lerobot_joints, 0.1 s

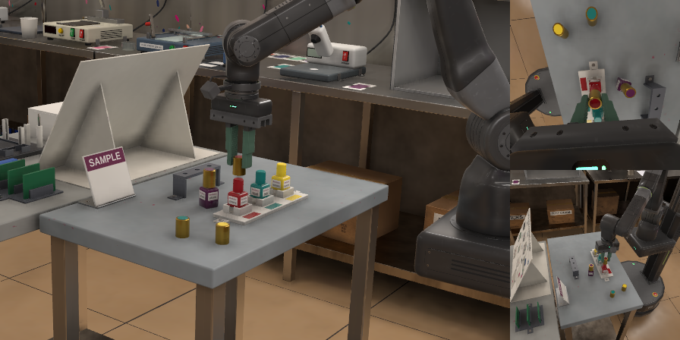R joints -36 35 86 0 58 130, 491 237 911, -1 0 -100, 100 -6 -1, 24. Torso joints 408. Base. Camera -338 1556 1330, 50 -82 -27, -85 -52 4
{"j1.pos": -36.3, "j2.pos": 35.3, "j3.pos": 86.5, "j4.pos": 0.3, "j5.pos": 58.3, "j6.pos": 129.7, "grip.pos": 22, "t1.pos": 408.0, "forward.pos": 0.0, "left.pos": 0.0, "turn_left.pos": 0.0}

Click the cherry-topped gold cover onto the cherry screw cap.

{"j1.pos": -36.4, "j2.pos": 36.6, "j3.pos": 87.2, "j4.pos": 0.3, "j5.pos": 56.3, "j6.pos": 129.8, "grip.pos": 1, "t1.pos": 407.9, "forward.pos": 0.0, "left.pos": 0.0, "turn_left.pos": 0.0}
